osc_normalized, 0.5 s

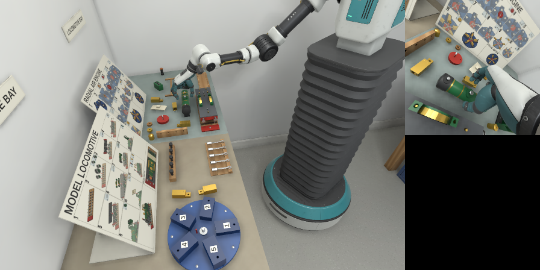R 575 -484 925, 0 0 -100, 85 -52 0, 56, tips 15 12 125, 23 82 126, 6 83 125, -9 40 66, -21 39 60. Base. Camera 1063 387 1553, -41 -62 -67, -79 60 -8

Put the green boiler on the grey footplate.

[-0.002, -0.001, -0.176, 0.000, 0.000, 0.000, -0.17, 0.000, 0.000, 0.000, 0.000, 0.000, 0.000, 0.000, 0.000, 0.000, 0.000, 0.000, 0.000, 0.000, 0.000, 0.000, 0.000, 0.000, 0.000]
